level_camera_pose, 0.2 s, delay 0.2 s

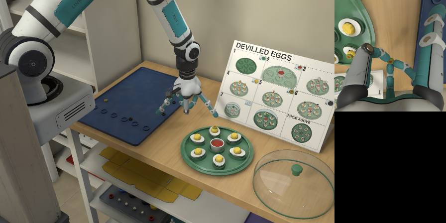R 46 795 1109, 0 100 1, 12 0 99, 14, tips 0 -14 132, 106 -34 136, 9 12 132, -9 12 132, -106 -34 135. Base. Camera 867, -2 58 81, 100 4 0
R512699527500600501512500599014t500500500i500500500m500500500r500500500l500500500 B500500500

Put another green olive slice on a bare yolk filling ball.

R516699502500600500512500599012i503499497m499499500r500499500
